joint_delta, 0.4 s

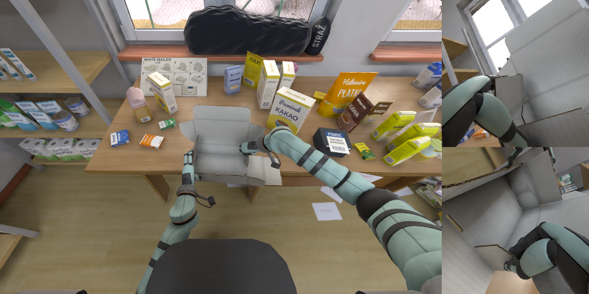R joints 39 36 -42 90 76 -60 -30, 512 -108 815, 32 -6 -95, 18 98 0, 0, tips 11 30 104, 18 38 104, 3 41 103. L joints -12 -4 -25 107 -70 -27 95, 438 97 840, 74 -17 -65, -67 -31 -68, 81, tips 10 13 101, 17 -103 95, 3 -92 104. Torso joints 277. Base. Head 0 48. Camera 112 1 1397, 60 0 -80, 0 -100 0

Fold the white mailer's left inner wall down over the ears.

R500495498483508503488500t508536479i496477484m501490495 L545578440499547387583500t503496501i500501501m500501501 B500500500
